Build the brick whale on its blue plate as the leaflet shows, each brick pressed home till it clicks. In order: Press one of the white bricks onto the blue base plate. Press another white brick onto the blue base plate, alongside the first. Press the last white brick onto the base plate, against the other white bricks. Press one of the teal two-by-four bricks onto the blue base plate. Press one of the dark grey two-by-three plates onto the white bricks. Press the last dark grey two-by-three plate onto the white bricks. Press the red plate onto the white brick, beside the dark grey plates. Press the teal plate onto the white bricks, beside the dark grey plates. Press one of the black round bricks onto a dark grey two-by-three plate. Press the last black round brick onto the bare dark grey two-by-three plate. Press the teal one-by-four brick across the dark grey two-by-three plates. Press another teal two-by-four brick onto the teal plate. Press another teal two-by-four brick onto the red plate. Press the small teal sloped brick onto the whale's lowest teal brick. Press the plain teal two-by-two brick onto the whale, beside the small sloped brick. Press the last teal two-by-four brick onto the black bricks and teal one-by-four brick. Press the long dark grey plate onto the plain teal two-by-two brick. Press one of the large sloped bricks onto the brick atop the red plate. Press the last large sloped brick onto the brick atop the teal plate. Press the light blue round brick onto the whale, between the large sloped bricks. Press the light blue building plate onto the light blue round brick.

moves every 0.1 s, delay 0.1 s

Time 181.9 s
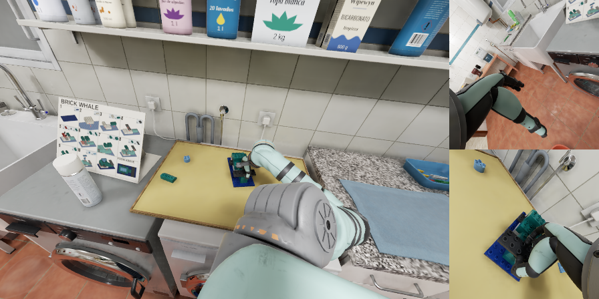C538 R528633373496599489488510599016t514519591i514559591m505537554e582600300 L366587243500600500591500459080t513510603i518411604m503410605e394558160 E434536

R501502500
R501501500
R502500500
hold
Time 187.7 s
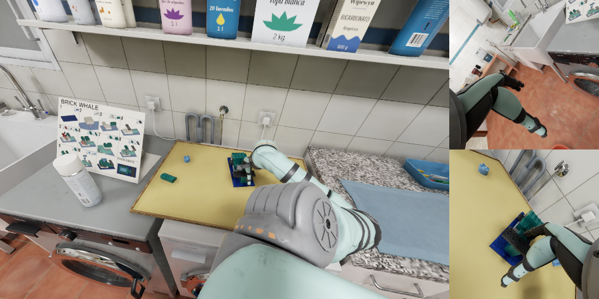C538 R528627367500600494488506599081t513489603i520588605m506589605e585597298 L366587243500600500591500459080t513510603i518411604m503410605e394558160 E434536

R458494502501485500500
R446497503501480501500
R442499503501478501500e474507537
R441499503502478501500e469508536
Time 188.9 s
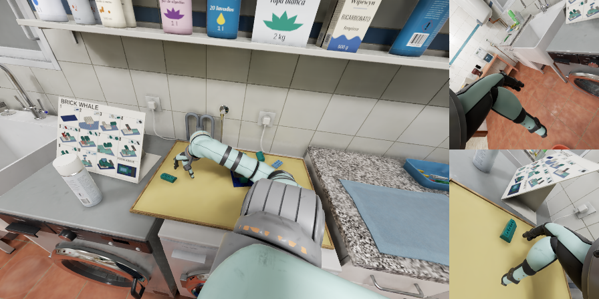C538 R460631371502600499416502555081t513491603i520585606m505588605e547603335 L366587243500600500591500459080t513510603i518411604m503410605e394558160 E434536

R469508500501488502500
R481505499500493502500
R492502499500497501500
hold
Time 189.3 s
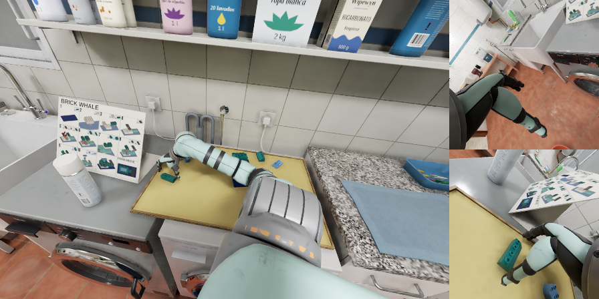C538 R446635372500600500408500538081t513491603i520585606m505588605e535605338 L367587243500600500591500459080t513510603i518411604m503410605e394558160 E434536

hold
hold
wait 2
R501498498
hold
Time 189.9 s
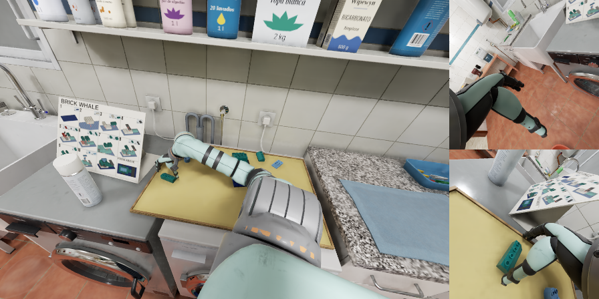C538 R445636372500600500407500538081t513491603i520585606m505588605e534605338 L366587243500600500591500459080t513510603i518411604m503410605e394558160 E434536

hold
R502508499t500504501i500501500m500498500
R502517499t500509501i500497500m500495500
R502516499m500494500
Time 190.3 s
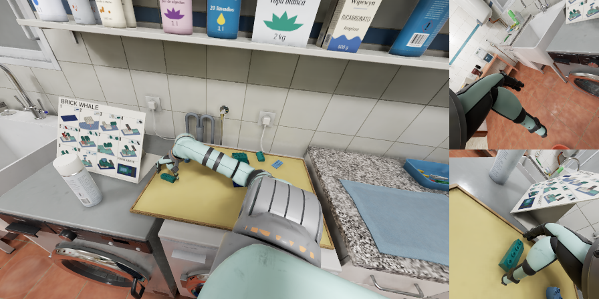C538 R446638372500600500407500538081t513492604i520585606m505587605e535606337 L366587243500600500591500459080t513510603i518411604m503410605e394558160 E434536

R501509499t500507500m500495500
Rt499505500i500497499m500495500
Rt499506500i500496500m500495500
Rt500507500i500496500m500495500
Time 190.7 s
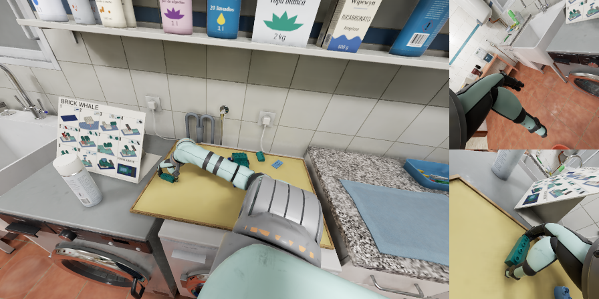C538 R446642372500600500407500538066t513501604i520580605m505580605e535608335 L366587243500600500591500459080t513510603i518411604m503410605e394558160 E434536

Rt500506500i500495500m500495500
Rt500501500m500499500
R502497499t500504500i501500500m500498500
R507489502500499500500t500510500i500498500m500496500
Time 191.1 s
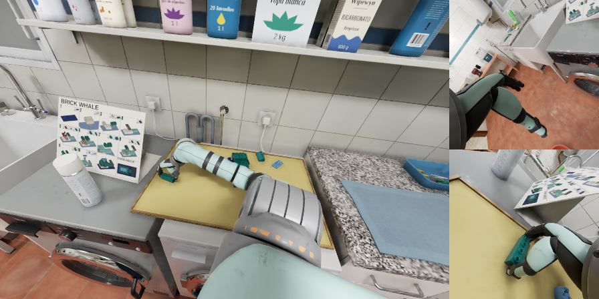C538 R446642372500600500407500538061t513504604i520577605m505578605e535608335 L366587243500600500591500459080t513510603i518411604m503410605e394558160 E434536

R516480506500497500500t501516500i500496501m500494500
R533477512500494500500i499494501m500493500
R547478519500491500500t501515499i499492500m500492499e533482502
R554479522500490500500i499492500m500491499e533482499
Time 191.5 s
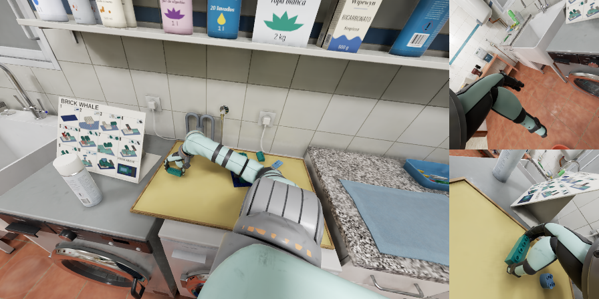C538 R456635376500600500405500532059t513506605i520578606m505578605e542603338 L367587243500600500591500459080t513510603i518411604m503410605e394558160 E434536

R555480523500489500500e530481499
R555480522500489500500i500493501e526481499
R555480522500490499500e522482499
R555480523500490499500e517483500
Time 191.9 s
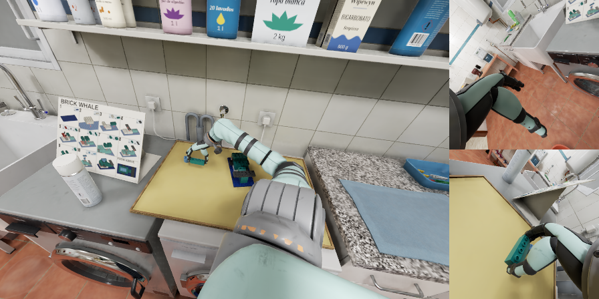C538 R480627386499600500401499516059t513506605i520578605m505577605e555595337 L366587243500600500591500459080t513510603i518411604m503410605e394558160 E434536

R555482523500489499500
R557487523500489499500
R557493523500490500500
R554497522500490500500
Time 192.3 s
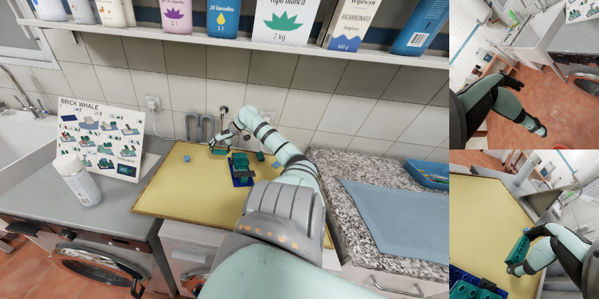C538 R504620397499600500400499500059t513506605i520577606m505577605e562588337 L366587243500600500591500459080t513510603i518411604m503410605e394558160 E434536

R549500520500491499500
R537502515500493499500
R524503509500495499500
R512502503
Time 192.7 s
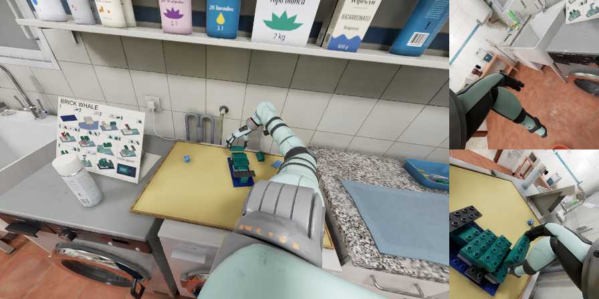C538 R522621405499600500401499487059t513506605i520577606m505577605e560582340 L366586243500600500591500459080t513510603i518411604m503410605e394558159 E434536

hold
hold
hold
R502501499500500499500
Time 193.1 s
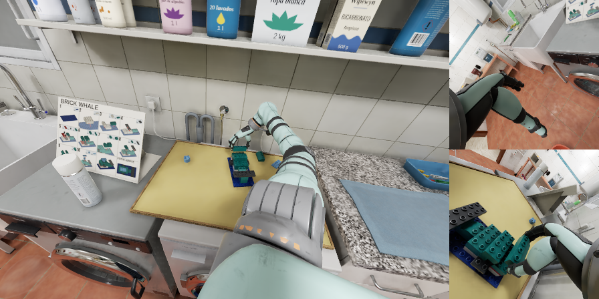C538 R524622406500600500401499486059t513506605i520577606m505577605e559582341 L366587243500600500591500459080t513510603i518411604m503410605e394558160 E434536

R502504499499500498500
R502508499
R501511498
R501510497
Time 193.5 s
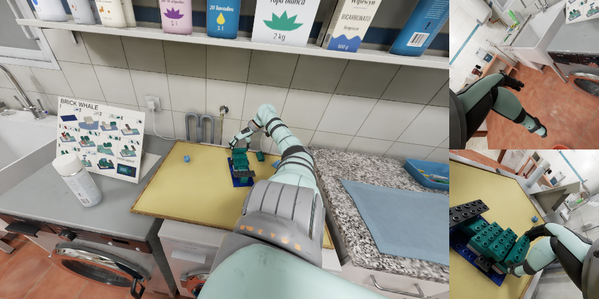C538 R525625406501600499401501486059t513506605i520577606m505577605e558582341 L366587243500600500591500459080t513510603i518411604m503410605e394558160 E434536

R502507496500499500500
R501505497
R500503498
hold
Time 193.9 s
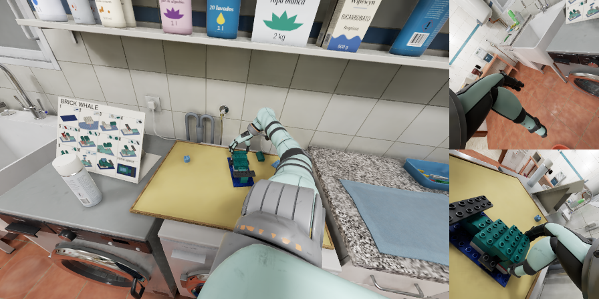C538 R525629405501600498401501485059t513506604i520577606m505577605e558584341 L366586243500600500591500459080t513510603i518411604m503410605e394558160 E434536

R499500498
hold
hold
hold
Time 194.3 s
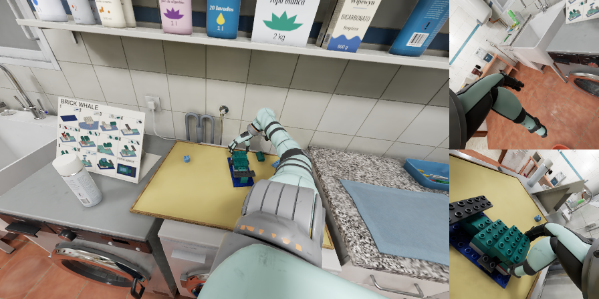C538 R524629405501600498401501486059t513505604i520577606m505577605e557585341 L366587243500600500591500459080t513510603i518411604m503410605e394558160 E434536

R499499499
R499499499500501500500
R499499498
hold
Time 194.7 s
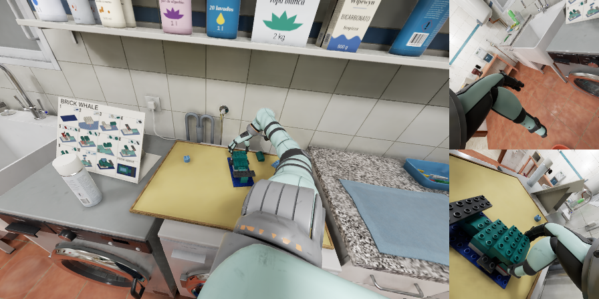C538 R524629405501600498401501486059t513505604i520577606m505576605e557585341 L366586243500600500591500459080t513510603i518411604m503410605e394558160 E434536

hold
R500498499t500512500i500496500m500495500
R500497499t500504500i500499500m500498500
Rt500499500i500501500m500501500
Rt500499500i500501500m500501500
Rt500498500i500502500m500502500
R501495498t500498500i500503500m500503500
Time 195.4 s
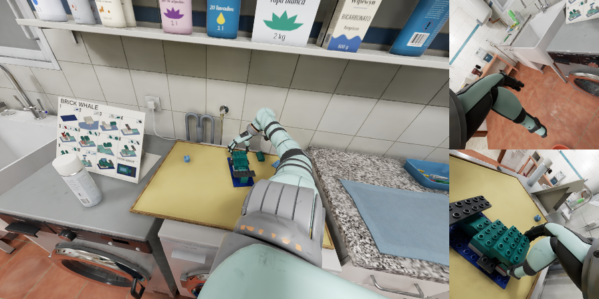C538 R524629405501600498401501486062t513503604i520578606m505578605e558585340 L366587243500600500591500459080t513510603i518411604m503410605e394558160 E434536

R501484499t500494500i500505500m500505500
R505474500500500499500m500503500
R520480502502500496500i500501500
R532491505503500495500i500499500
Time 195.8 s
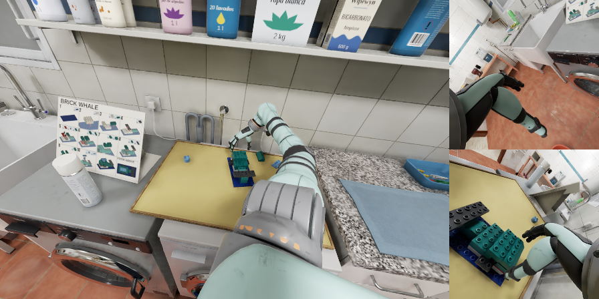C538 R526622405503600499401503486072t512497604i520583606m505582605e559582341 L366587243500600500591500459080t513510603i518411604m503410605e394558159 E434536

R525500504502500496500
R510505501
R503509499
R501511499
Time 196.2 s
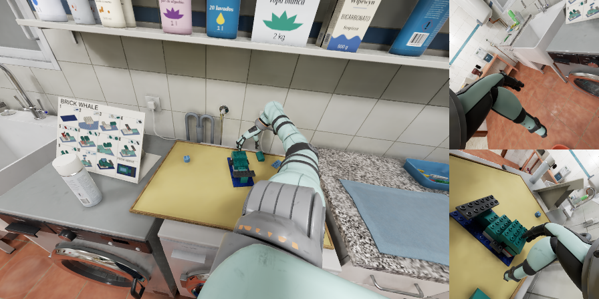C538 R534623407507600501401507487073t512497604i520582605m505582605e560579341 L366586243500600500591500459080t513510603i518411604m503410605e394558160 E434536

R501512500i500499500
R502513501
hold
R501512502
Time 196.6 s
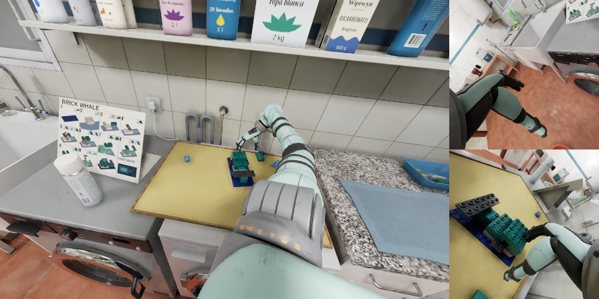C538 R534625409505600501401505486073t512497604i520582605m505582605e558580343 L366587243500600500591500459080t513510603i518411604m503410605e394558161 E434536

R501511502
hold
Ri500499500
R501512501
R501514502
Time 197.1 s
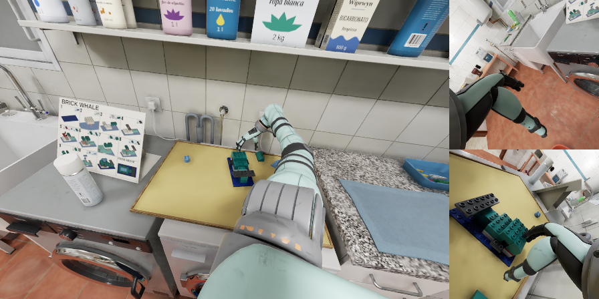C538 R534625409504600501401504486073t512497604i520582605m505582605e558580343 L366587243500600500591500459080t513510603i518411604m503410605e394559161 E434536

R501514503i500499501
hold
R501514503
R501514503
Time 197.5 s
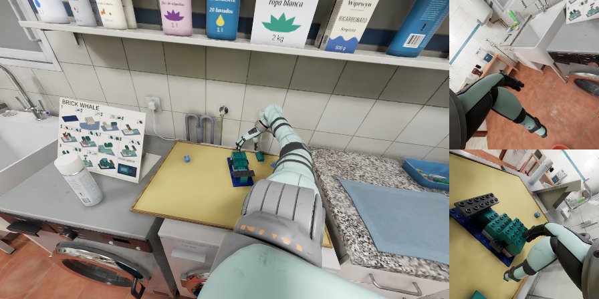C538 R534625410503600501401503486072t512497604i521582605m505582605e556580345 L366587243500600500591500459080t513510603i518411604m503410605e393559162 E434536

hold
Ri498499501
R501513502t500498500i498501501m500502500
R501507501i498502500
R501500500i498502500
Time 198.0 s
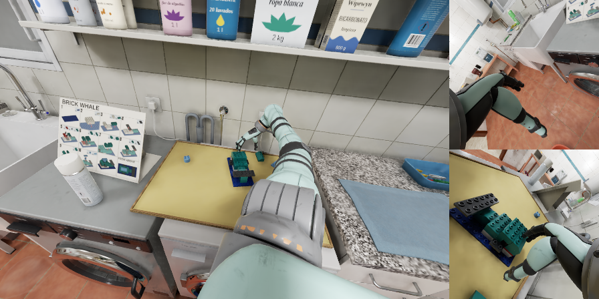C538 R534625410503600501401503486073t512496604i521581606m505582605e556580345 L366587243500600500591500459080t513510603i518411604m503410605e393559162 E434536

R500495500i498503500
R500490500
R503486500501505498500
R507487499501512500500i501499499
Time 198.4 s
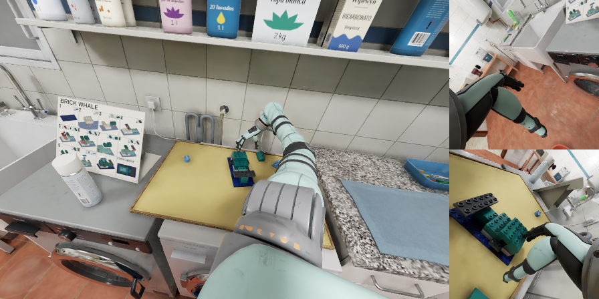C538 R534623408507600501401507486077t512495604i519585606m505584605e559579341 L366586243500600500591500459080t513510603i518411604m503410605e394558159 E434536

R511492501501521501500i502500499
R514497504500528501500i501500499
R515499506500532501500
R516500506501533501500
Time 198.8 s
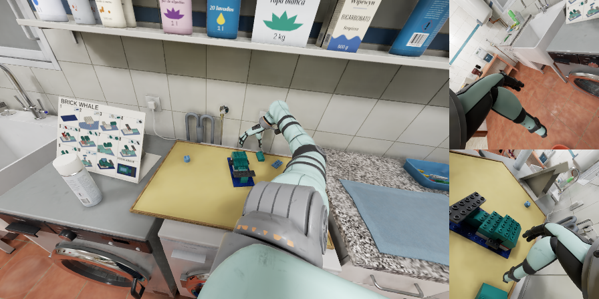C538 R538620410506600499401506516077t512494604i520584605m505584605e566579338 L366586243500600500591500459080t513510603i518411604m503410605e394558160 E434536

R516499505501532502500
R516499504501532502500
R515500504501532501500e513505484
R516504505502532501500e511505486
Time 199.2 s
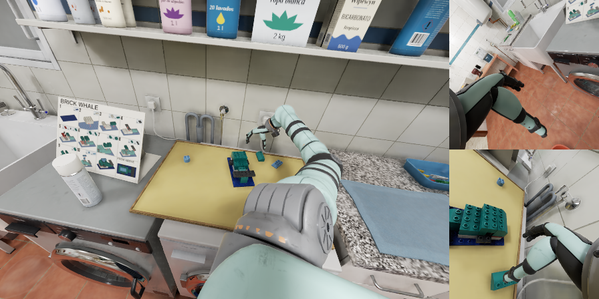C538 R545621413503600497421504561077t512494604i520584605m505584605e574580330 L366586243500600500591500459080t513510603i518411604m503410605e394558160 E434536

R516512505502532501500e509505488
R515520505501532501500
R514523504501530500500
R512521504502527500500
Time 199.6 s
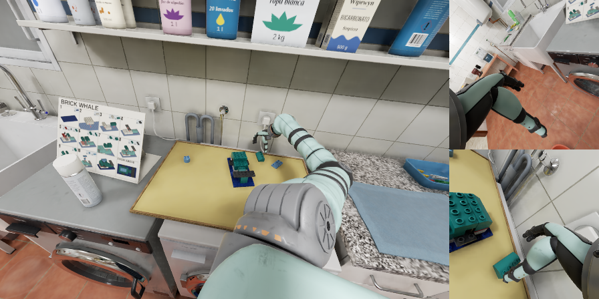C538 R551627415501600498459502591077t512494604i520584605m505584605e578583325 L366587243500600500591500459080t513510603i518411604m503410605e393558160 E434536

R509517502502520500500
R506512501501513500500
R504506500
R502501499
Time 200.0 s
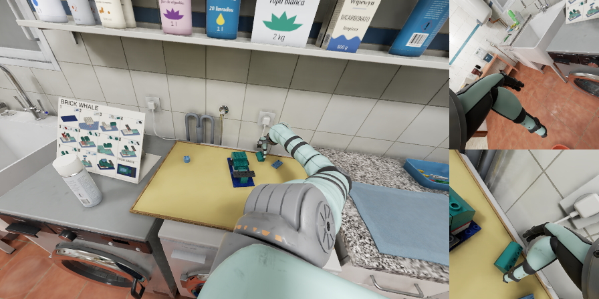C538 R555635417500600499489501599077t512494604i520584605m505584605e577586323 L366587243500600500591500459080t513510603i518411604m503410605e394558160 E434536

R500499498500500500500
hold
hold
R500505499
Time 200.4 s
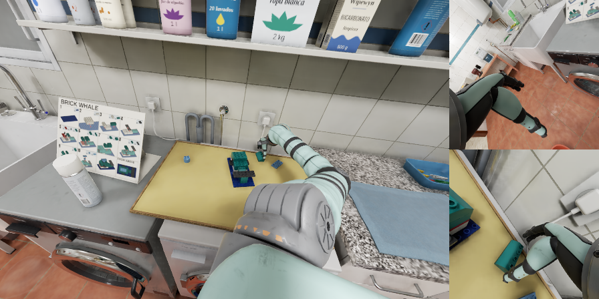C538 R556636417500600499491501600077t512494604i520584605m505584605e577586323 L366587243500600500591500459080t513510603i518411604m503410605e394558160 E434536

R500511499
R500513498501500500500
R500512498
R499506499
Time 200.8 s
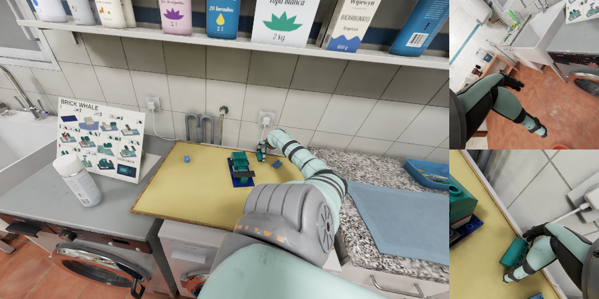C538 R555641417500600500491500600077t512494604i520584605m505584605e576589323 L366587243500600500591500459080t513510603i518411604m503410605e394558160 E434536

hold
hold
R501500498t500504500i501496500m500496500
R501501499t500506500i501493500m500494500
Rm500499500
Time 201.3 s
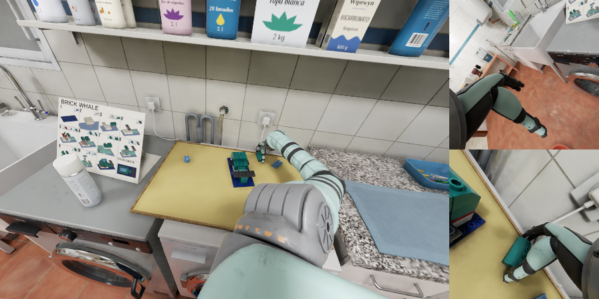C538 R555642417500600500491500600076t512495604i520584605m505583605e575590323 L366587243500600500591500459080t513510603i518411604m503410605e394558160 E434536

Rt500505500i500492501
Rt500506500i500497501
Rt500506500
Rt500504501i500495501m500497501
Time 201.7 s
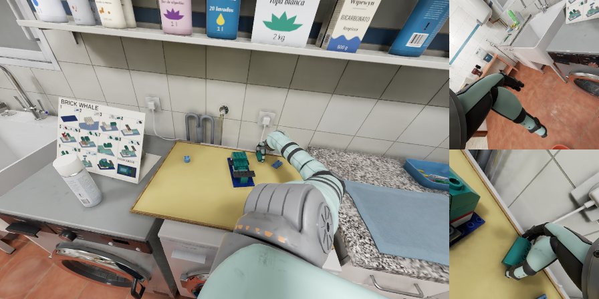C538 R555642417500600501491499600068t513501604i520581605m505582605e575590323 L366587243500600500591500459080t513510603i518411604m503410605e394558160 E434536

R501497498t500508501i500491501m500494501
R500486498499498500500t500513500i499488501m500491500
R497471496500495501500t500514500i499489501
R491455490500486500500t500514499i499492500m500495500
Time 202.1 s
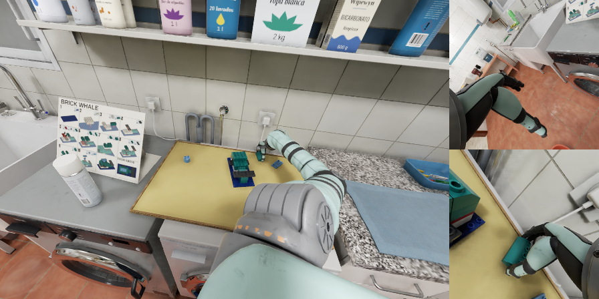C538 R555640417500600500490500599060t513504605i520577605m505578605e576589323 L366587243500600500591500459080t513510603i518411604m503410605e394558160 E434536

R485448484500476500500i500491500m500495500
R481460480500469500500t501513499e509487496
R479478479500466500500e503499496
R479491479499465501500e498504501
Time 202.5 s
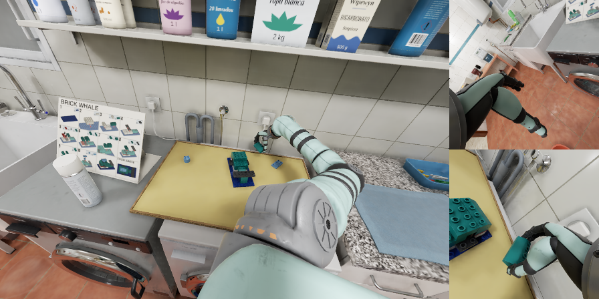C538 R549622411500600501459500591059t512505605i520576605m505577605e582580321 L366587243500600500591500459080t513510603i518411604m503410605e393558160 E434536

R478496479499465501500
R478498478500465500500
R478498478500465500500
R478498477499465501500
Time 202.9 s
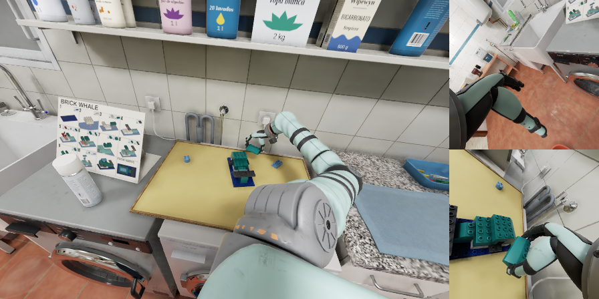C538 R540620402501600500419500559059t512505605i521576605m506577605e581582321 L366587243500600500591500459080t513510603i518411604m503410605e394558160 E434536

R479498478499465501500
R480499480500467500500t502514500
R482500482500470500500
R486501485499477501500
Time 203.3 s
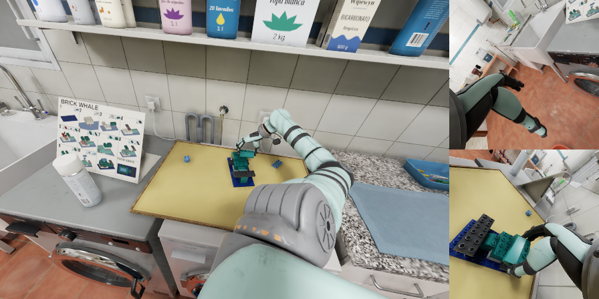C538 R531620394500600501401500512059t513505605i521576605m506577605e577582325 L366587243500600500591500459080t513510603i518411604m503410605e394558160 E434536

R491503490499485500500
R496501494500492500500
hold
hold
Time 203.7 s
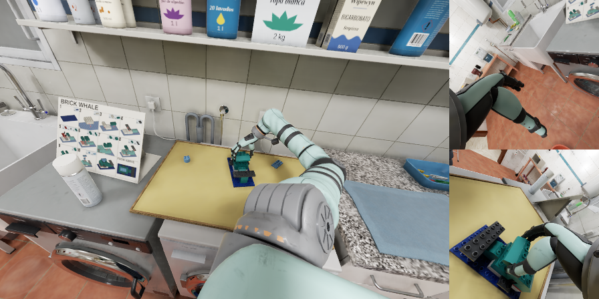C538 R526622389500600500401500486059t513505605i521576605m506577605e575582328 L366587243500600500591500459080t513510603i518411604m503410605e394558160 E434536

hold
R500499499502500502500
R501500498504500504500
R502505498505501504500
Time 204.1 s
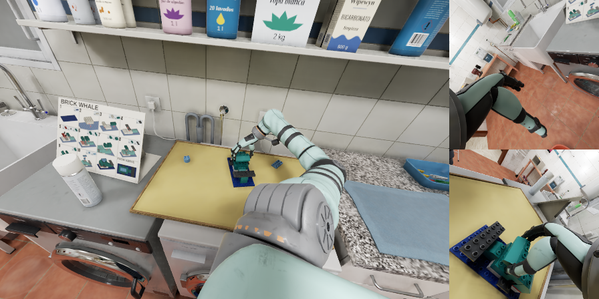C538 R526622389498600502401498486059t513505605i521576605m506577605e575583328 L366587243500600500591500459080t513510603i518411604m503410605e394558160 E434536

R502510498505501504500
R501510499504500503500
R501508500
R501506501
